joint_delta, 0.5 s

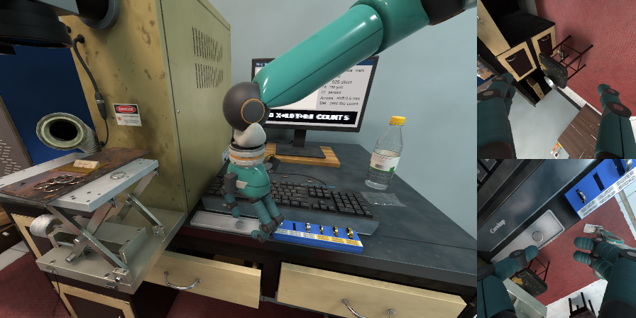R joints 87 64 -100 110 78 -61 -119, 416 -234 786, 2 -4 -100, -99 -13 -1, 50, tips 0 -35 134, 12 32 133, -12 32 133. L joints -48 18 -7 98 -14 19 -10, 94 322 613, 82 -8 -57, -41 61 -68, 126, tips 0 75 145, 12 -74 147, -12 -74 147. Torso joints 470. Base. Head -34 23. Camera 184 -52 1056, 76 -52 -39, -57 -82 0

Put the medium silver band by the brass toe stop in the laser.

R532468489472489468316476t500512496i500487498m500487498 L500500500501500500500500 B500500500
